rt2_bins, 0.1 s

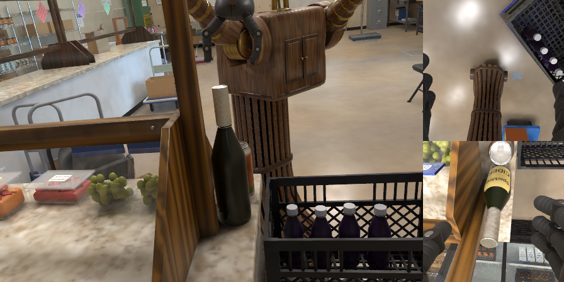R 459 -587 1298, 11 -29 -95, 68 72 -14, 88, tips 0 -56 145, 23 50 146, 0 50 146, -23 50 146. L 667 -4 1311, 0 0 -100, 0 -100 0, 126, tips 0 76 145, 23 -74 147, 0 -74 147, -23 -74 147. Camera 1137 -1113 1415, -79 51 -35, 58 81 -13

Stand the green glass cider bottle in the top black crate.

0 133 122 126 124 119 110 89 128 131 128 128 125 128 128 125 128 128 125 128 128 128 128 128 128 128 0 128 128 128 128 128 128 128 128 128 128 128 128
